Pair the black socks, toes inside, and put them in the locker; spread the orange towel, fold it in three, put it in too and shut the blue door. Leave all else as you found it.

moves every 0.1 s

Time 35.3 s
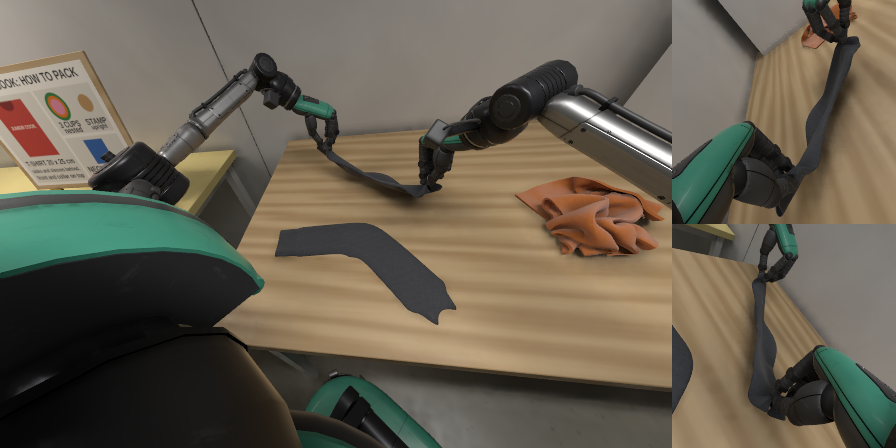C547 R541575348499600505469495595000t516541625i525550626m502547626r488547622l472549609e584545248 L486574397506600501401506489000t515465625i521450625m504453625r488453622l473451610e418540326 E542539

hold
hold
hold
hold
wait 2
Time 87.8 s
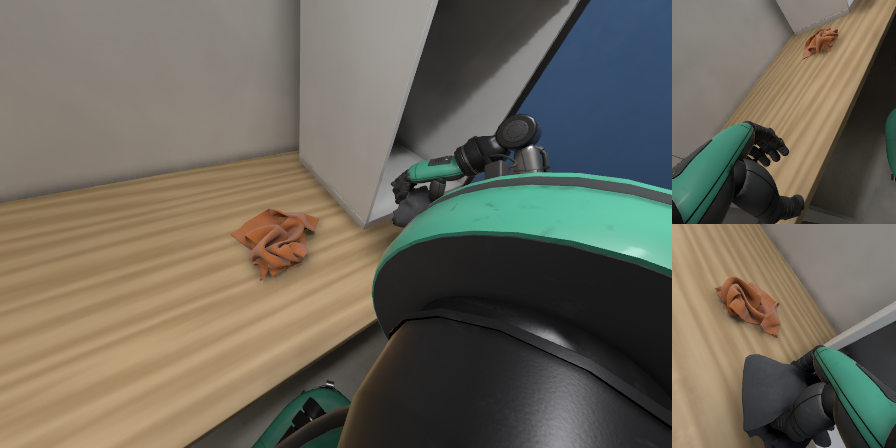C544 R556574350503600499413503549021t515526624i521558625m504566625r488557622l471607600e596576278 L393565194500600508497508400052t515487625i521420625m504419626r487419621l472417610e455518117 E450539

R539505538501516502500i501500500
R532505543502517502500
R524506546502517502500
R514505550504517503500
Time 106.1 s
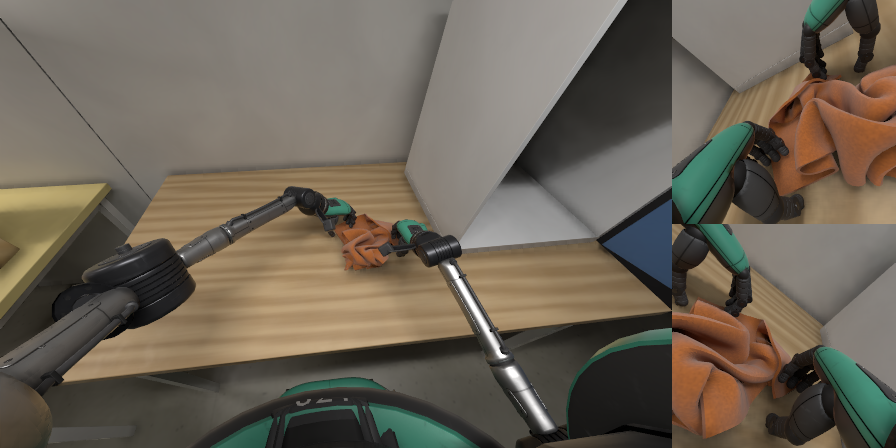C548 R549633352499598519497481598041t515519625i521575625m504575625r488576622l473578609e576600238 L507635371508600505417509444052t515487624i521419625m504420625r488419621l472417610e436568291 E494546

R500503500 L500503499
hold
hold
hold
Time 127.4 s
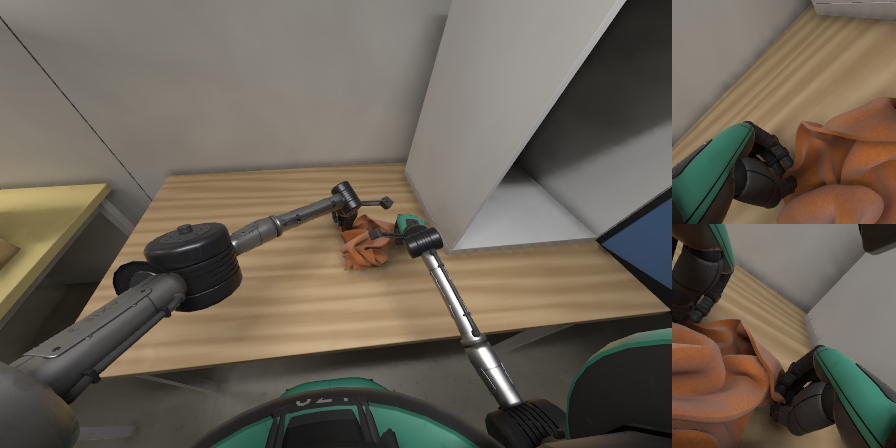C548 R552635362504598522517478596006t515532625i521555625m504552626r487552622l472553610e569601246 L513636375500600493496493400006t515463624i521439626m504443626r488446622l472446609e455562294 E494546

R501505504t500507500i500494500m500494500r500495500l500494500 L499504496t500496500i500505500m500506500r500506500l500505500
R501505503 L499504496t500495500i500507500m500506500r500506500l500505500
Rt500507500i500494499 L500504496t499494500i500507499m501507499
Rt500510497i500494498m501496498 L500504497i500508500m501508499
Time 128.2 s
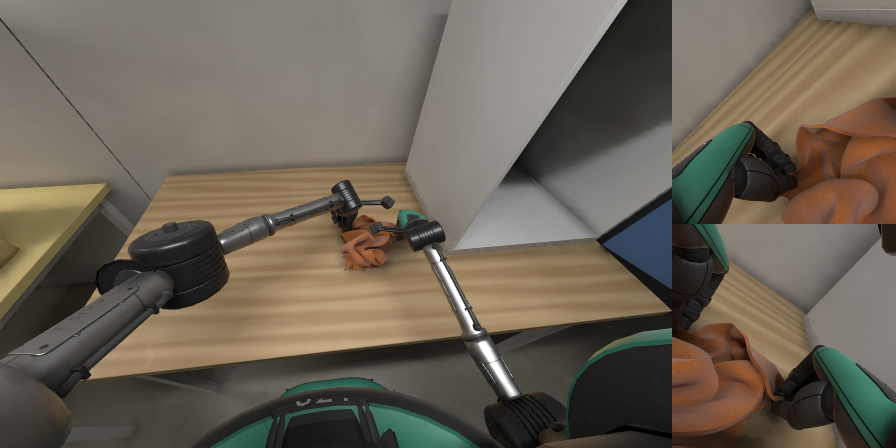C548 R552631362503598519518480596000t515536625i519550626m502548626r487547622l472548610e569601247 L513631372500600495496495400000t515463626i521446627m504449626r488453622l472451609e450562294 E494546

R501467504499500500500 L500468496502500500500t503467486i498516493m501510495e483489506
R501465504t503530486m502493496 L500465494t504465484i498518492m501511494
R501465506i497483492 L499465494
R500477504 L500477496
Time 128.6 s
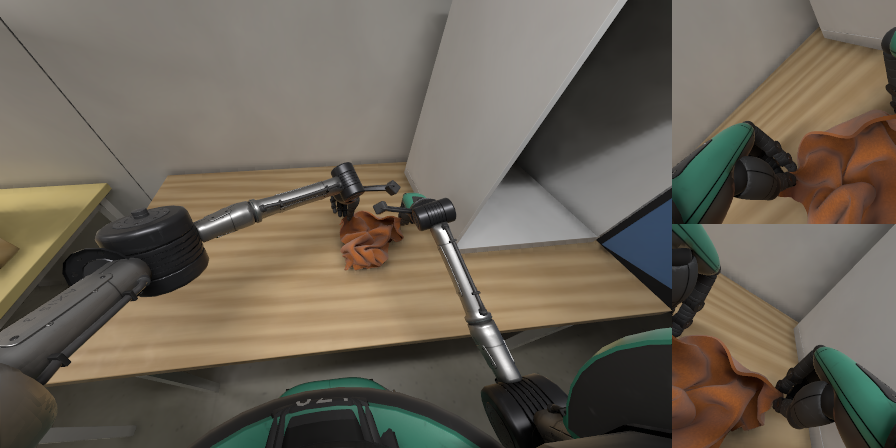C548 R552617365504598519518481596000t514541624i521551626m504542623r487547622l472548610e570600253 L513617370500600496496496400000t515460625i524447626m502450626r488453622l472451609e444557297 E494546

R500491502 L500491498m502510495
Li496516493
hold
hold
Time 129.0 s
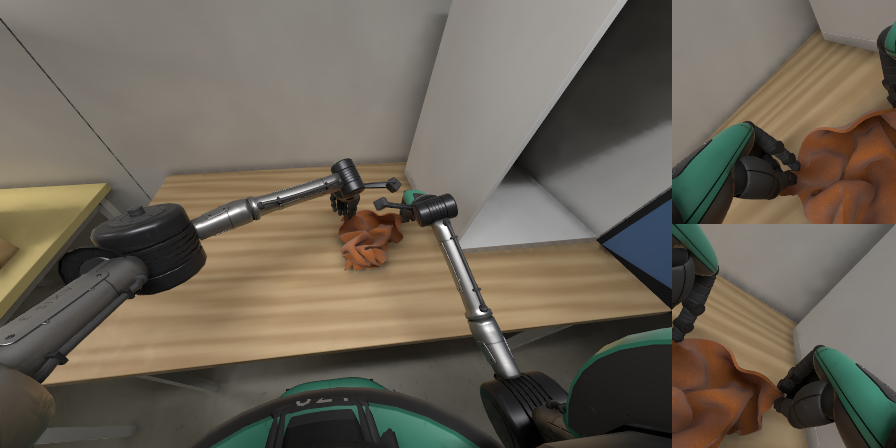C548 R552616365504598519518481597000t514541624i520552626m504543623r487547622l472548610e570600254 L513616370500600496496496400000t517459625i528449626m503450626r488453622l472451609e443557297 E494546

Li491513494
hold
Li493515493
Li497518492
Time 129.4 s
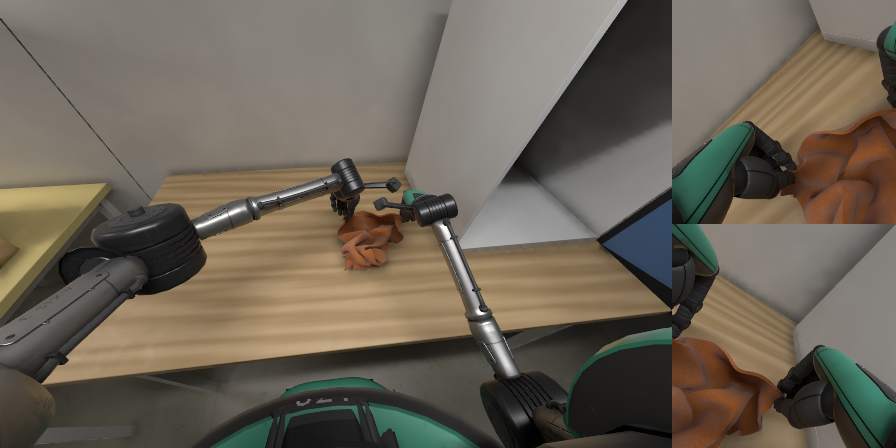C548 R552616365504598519518481597000t514541624i520552626m504543623r487547622l472548610e570600254 L513616370500600496496496400000t516458625i526447626m502450626r488453622l472451609e443557297 E494546

hold
Li492515493
hold
hold
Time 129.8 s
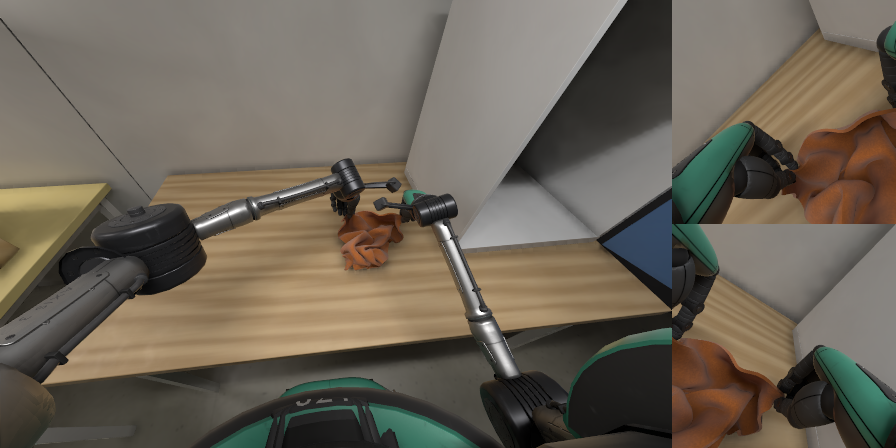C548 R552616365504598519518481597000t514541624i520552626m504543623r487547622l472548610e570600254 L513616370500600496496496400000t516457625i525446626m503451625r488453622l472451609e443557297 E494546

Li494517493
hold
Lt503471486i497519492
L500500500
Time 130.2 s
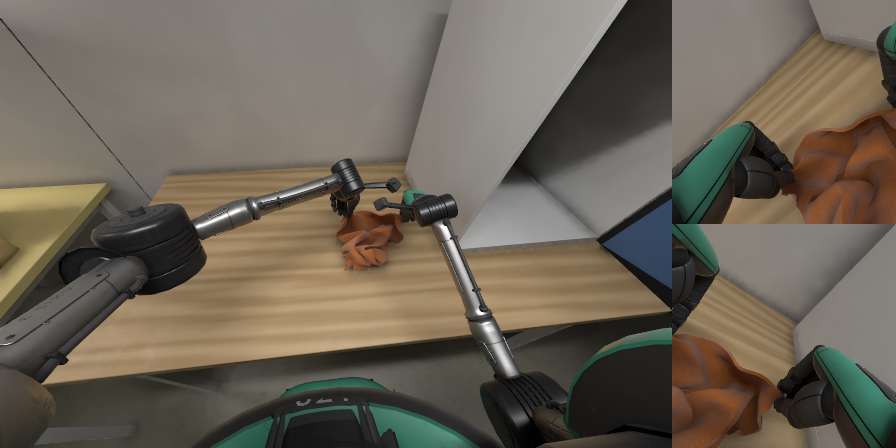C548 R552616365504598519518481597000t514541624i520552626m504543623r487547622l472548610e570600254 L513616370500600496496496400000t514456624i517444627m502451626r488453622l472451609e443557297 E494546

hold
hold
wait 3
R488483502500497500500 L490483500502500500500
R476466504501495500500 L479467500503500499500
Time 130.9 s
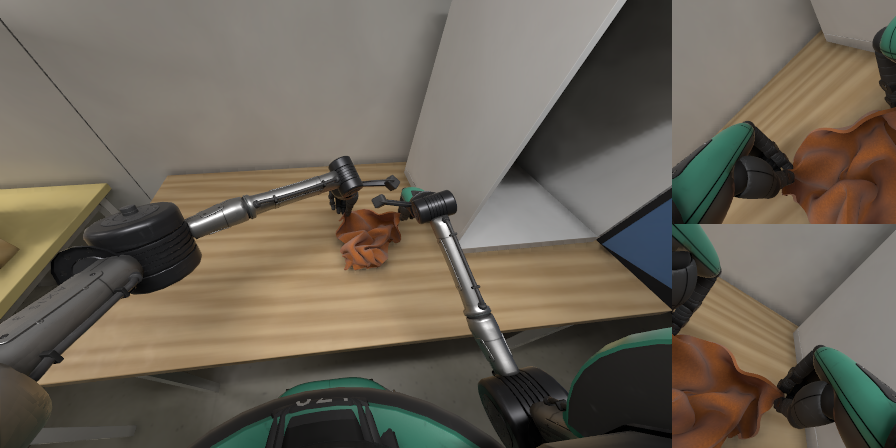C548 R549612365503598519515481597000t514541624i520552626m504543623r487547622l472548610e569599255 L510612370500600498496497400000t515456624i518444627m502450626r488453622l472451609e441556297 E494546

R469456505502494500500 L473457501504501499500e465484501
R469457505501493500500e498491527 L472458501504501500500e467482500
R471457505501493500500e505487531 L473457501504501500500
R473457506501494500500e502486531 L473457501504501500500
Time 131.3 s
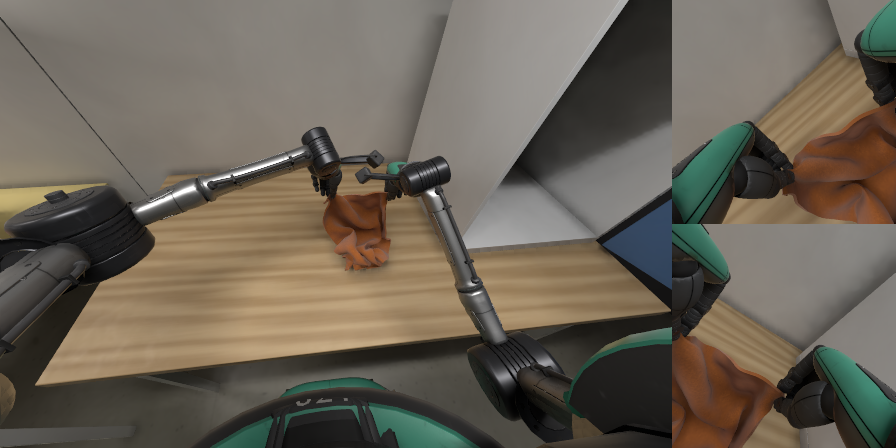C548 R537595368502598521507479597000t514541624i520552626m504543623r487547622l472548610e568596266 L499595371501600504495504400000t515456624i518444627m502451626r488453622l472451609e428550297 E494546

R472458505501494501500 L473457501504501500500
R471457505502493501500e494484532 L471457501504501499500
R471457505502493501500i499481492e498481533 L471457501504501499500
R472457505502493500500e495478533 L471457501505501500500
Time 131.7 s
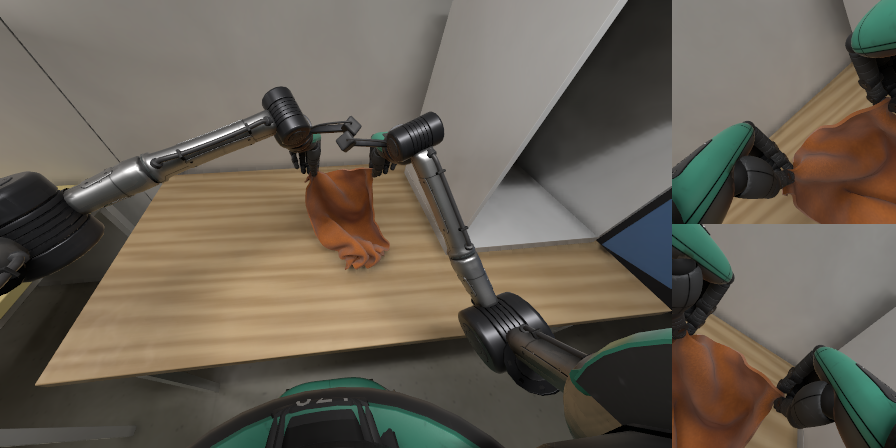C548 R525577370499597524498476597000t514541624i521551626m504543623r487547622l472548610e567589279 L488577371502599510493510401000t515456624i518444627m502451626r488453622l472451609e416544295 E494546

R472457505501493500500e496474533 L472457501505501500500
R472457505501493500500e493473532 L472457501504501500500
R473457505502494501500e493471531 L472458501504501500500
R472457505502494501500e494468530 L471458501504501500500
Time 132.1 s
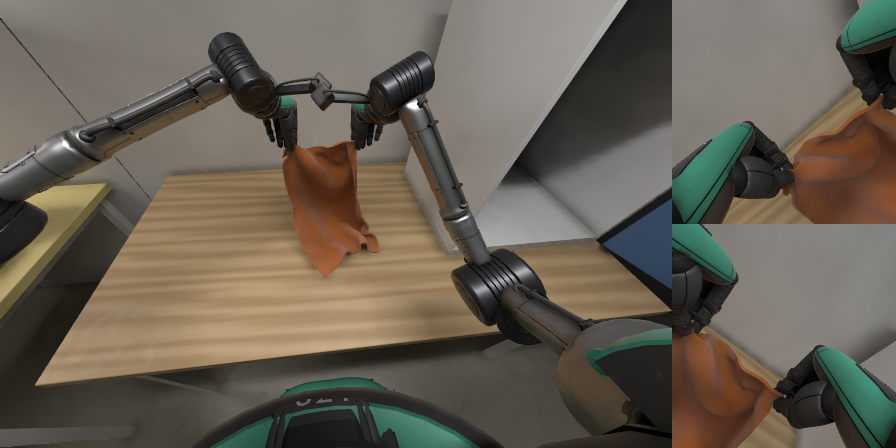C548 R514559373497597526489474596000t514541624i521551626m504542623r487547622l472548610e564578293 L476560372502599517492517402000t515456624i518444627m502451626r488453622l472451609e407537291 E494546

R473456505502493501500e498463529 L471458501504501500500
R475458504501493500500e495464525 L470458501504501499500
R481460504501494500500e497465521 L468460500504501499500
R486463505502494501500e497469517 L465463499504501500500
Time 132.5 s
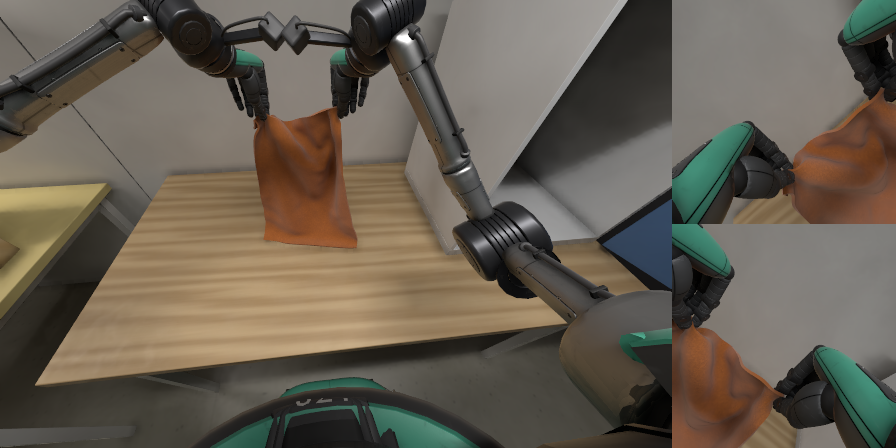C548 R504543375495596527481473594000t514541624i521551626m504542623r487547622l472548610e562563303 L463543373503597523491523403000t515456624i518444627m502451626r488453622l472451609e399532286 E494546

R492465506502495501500e497474512 L462465499504501500500
R496467505502495501500e500474511 L461467499504501500500
R498466505502495501500e504472510 L459467499
R499470505501495500500e502475508 L462471498503500500500
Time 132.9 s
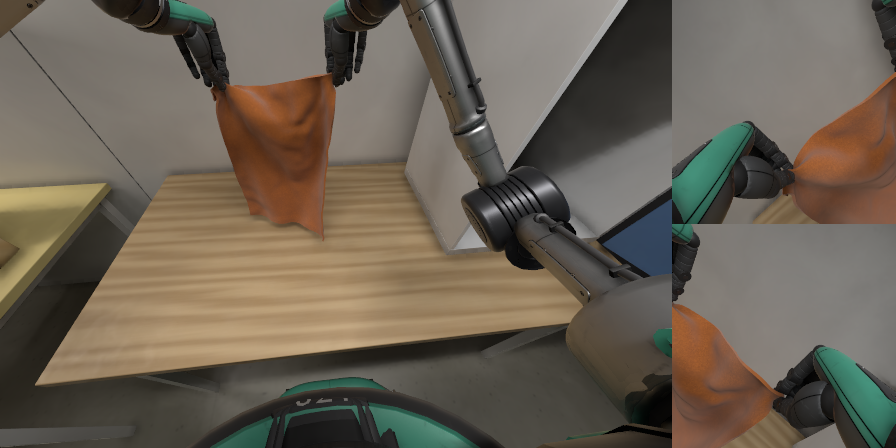C548 R502529377492596528474471592000t514541624i521551626m504542623r487547622l472548610e563552308 L446529373503596527490528404000t515457624i518444627m502451626r488453622l472451609e392528280 E494546

R500480503 L476481499
R500492501 L491492500
hold
hold
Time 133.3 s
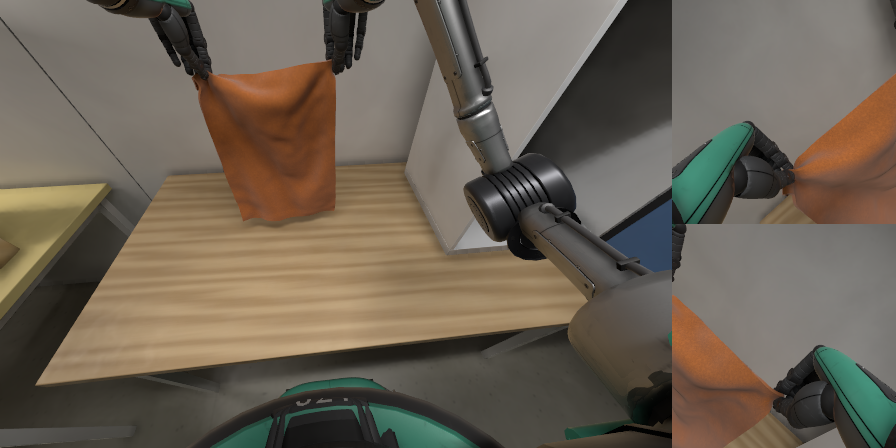C548 R502526378492596528473471592000t514541624i521551626m504542623r487547622l472548610e562548310 L442526373503596529490529405000t515457624i518444627m502451626r488453622l472451609e390527277 E494546

hold
L500500499
hold
hold
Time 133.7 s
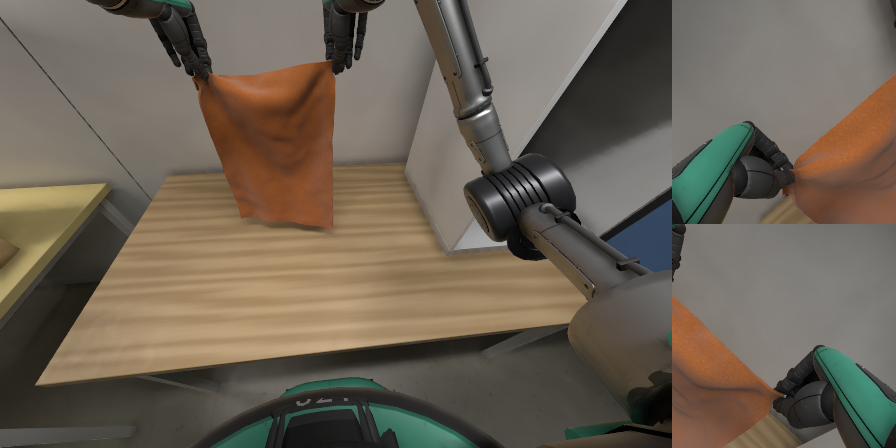C548 R502526378492596528473471592000t514541624i521551626m504542623r487547622l472548610e562548310 L442526373503596529490529405000t515457624i518444627m502451626r488453622l472451609e390527277 E494546

hold
hold
hold
hold
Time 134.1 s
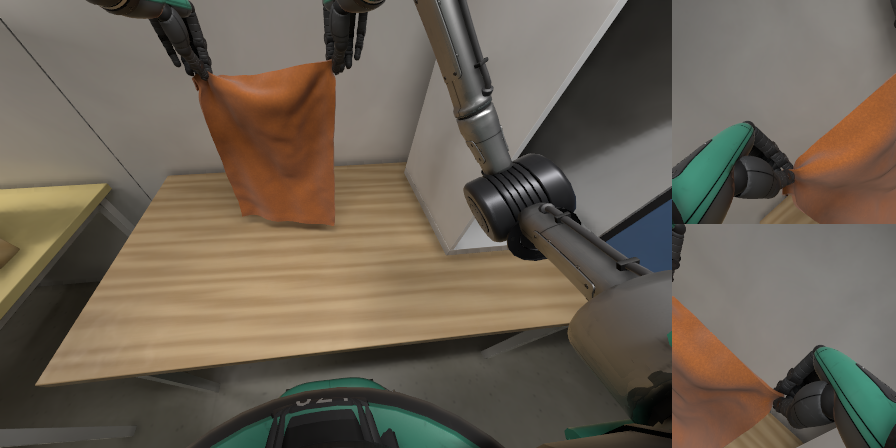C548 R502526378492596528473471592000t514541624i521551626m504542623r487547622l472548610e562548310 L442526373503596529490529405000t515457624i518444627m502451626r488453622l472451609e390527277 E494546

hold
hold
hold
hold
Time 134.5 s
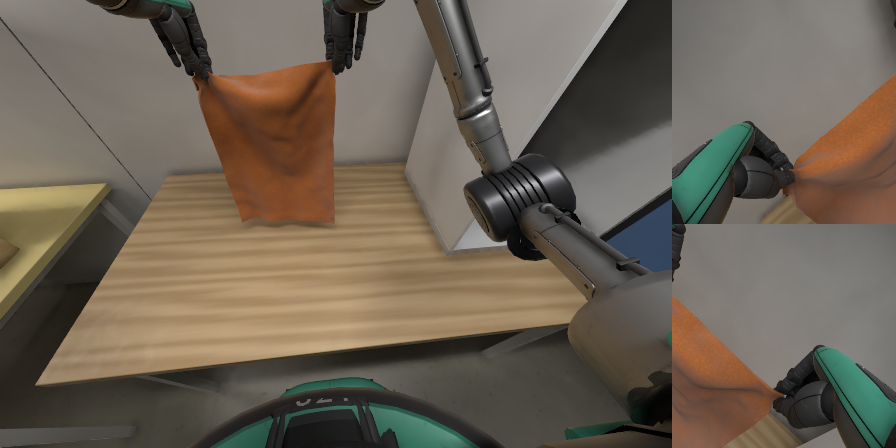C548 R502526378492596528473471592000t514541624i521551626m504542623r487547622l472548610e562548310 L442526373503596529490529405000t515457624i518444627m502451626r488453622l472451609e390527277 E494546

hold
hold
hold
hold
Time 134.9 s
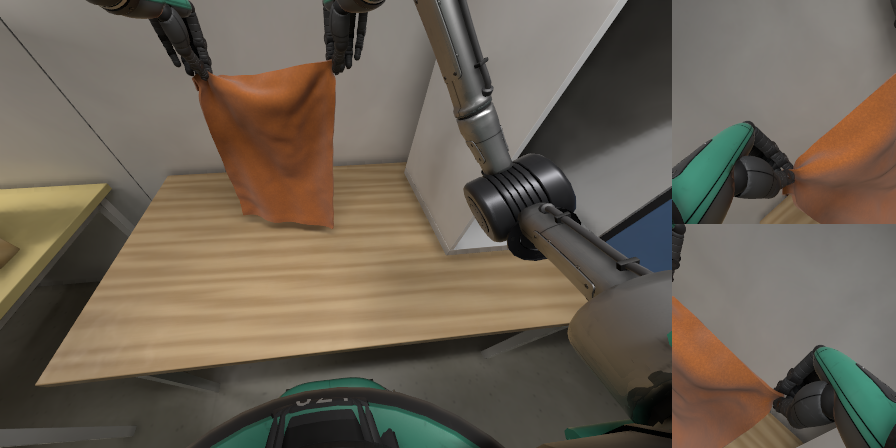C548 R502526378492596528473471592000t514541624i521551626m504542623r487547622l472548610e562548310 L442526373503596529490529405000t515457624i518444627m502451626r488453622l472451609e390527277 E494546

hold
hold
hold
hold
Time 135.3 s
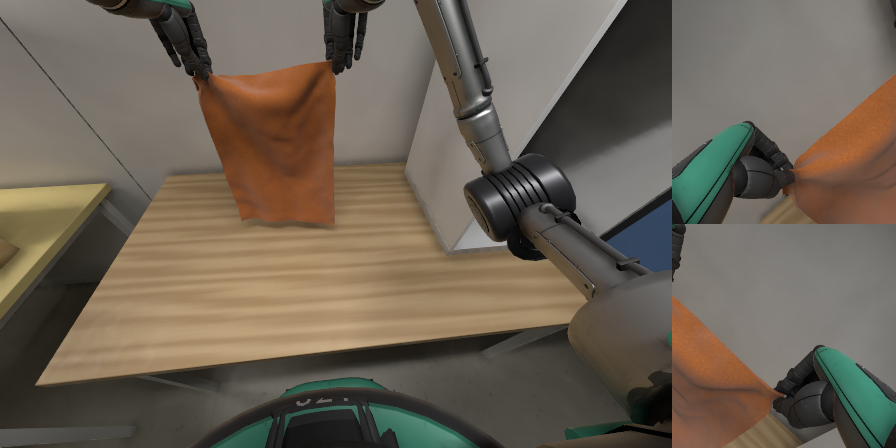C548 R502526378492596528473471592000t514541624i521551626m504542623r487547622l472548610e562548310 L442526373503596529490529405000t515457624i518444627m502451626r488453622l472451609e390527277 E494546

hold
R502504520503499501500 L502504520503501499500
R503508541506499502500 L503508540506502499500
R505512552506499503500 L504512552507502499500
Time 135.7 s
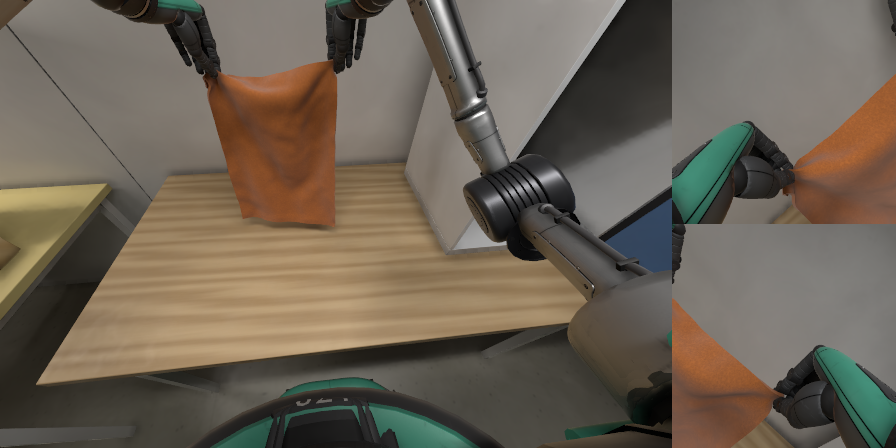C548 R503528389490594533472466590000t514541624i521551626m504542623r487547622l472548610e562548310 L443528383505594534488534407000t515457624i518444627m502451626r488453622l472451609e393528281 E494546

R504511553506498503500 L504512553507502500500
R503510552507498503500e499491502 L504512552507501499500
R503510549508498502500e500486503 L504510549508501499500
R505511545508499502500e497489502 L503511545508501499500
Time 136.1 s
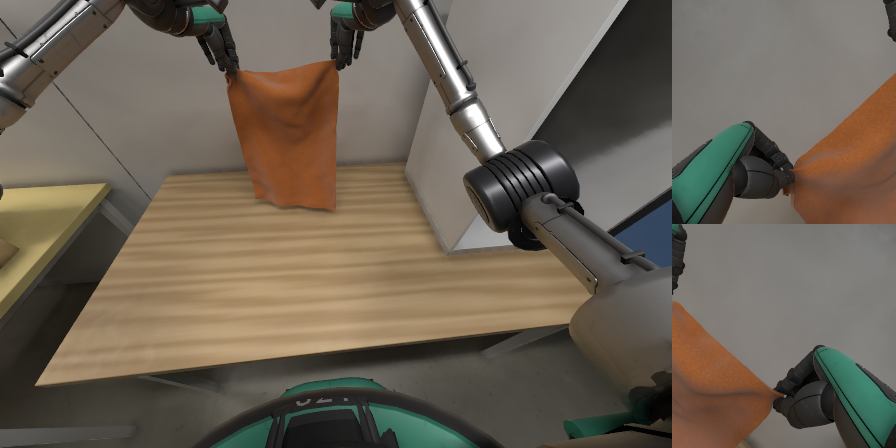C548 R505532407487591539471459587000t514541624i521551626m504542623r487547622l472548610e561544310 L445532402507591540487541410000t515457624i518444627m502451626r488453622l472451609e404530290 E494546

R504513540508499503500 L503513539508502500500
R503519528 L502520527506501500500
R502524514503499501500 L502524514
R502527497 L501527497
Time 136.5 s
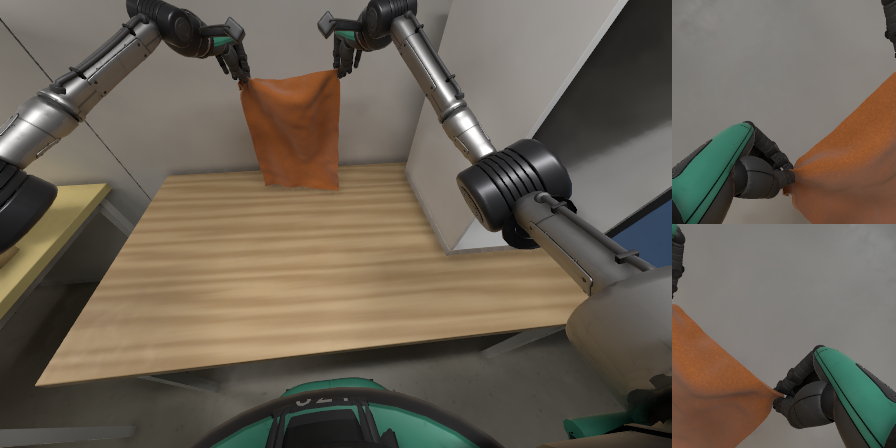C548 R506541419484588544470453583000t514541624i521551626m504542623r487547622l472548610e558544310 L446541414508588547486547413000t515457624i518444627m502451626r488453622l472451609e412533294 E494546

R503528484500500500500 L502527483500500500500e481514488
R503527472498500500500 L502527472498500500500
R504525466496500499500 L503525466496500500500
R504524463495500498500 L504524463494500501500
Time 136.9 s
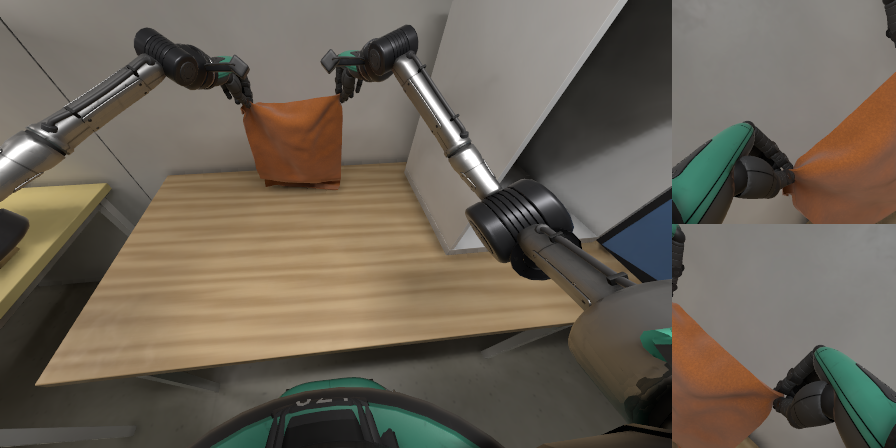C548 R507550410485589543470455584000t514541624i521551626m504542623r487547622l472548610e565556307 L447551405507589545486545412000t515457624i518444627m502451626r488453622l472451609e403539288 E494546

R504525462494500498500 L504525462494501501500
R504527462493499497500 L504527461493502501500
R504530462493497497500 L504530461493503501500
R503533463493495497500 L504533462492504502500
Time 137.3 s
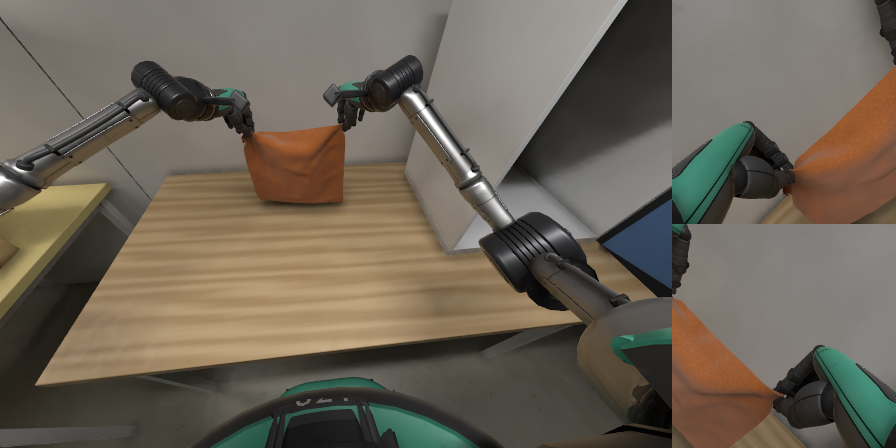C548 R509562394487593535468462587000t514541624i521551626m504542623r487547622l472548610e573566300 L448562389506593537483538409000t515457624i518444627m502451626r488453622l472451609e394543280 E494546

R504535463492495497500 L504536463492505502500e485504482
R504536464492495496500 L504537464491505502500
R504537464492495496500 L503536464492505501500
R503537464492494496500 L504537464492506501500
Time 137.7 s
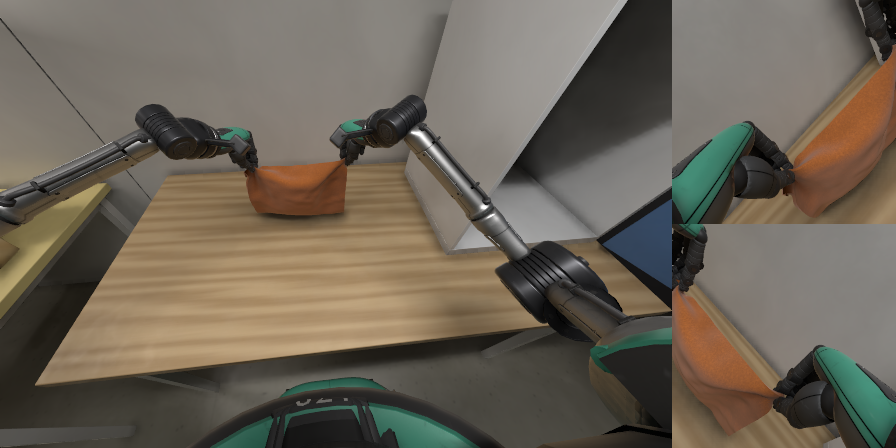C548 R510577379490596525460473588000t514541624i521551626m504542623r487547622l472548610e580573292 L450577373506596527476527407000t515456624i518444627m502451626r488453622l472451609e388546272 E494546

R504537464493494497500 L504537464492506502500
R504537464493495497500 L504537463492505502500
R504537464492495496500 L504536464492505502500
R503536465492495496500 L504536464492505502500
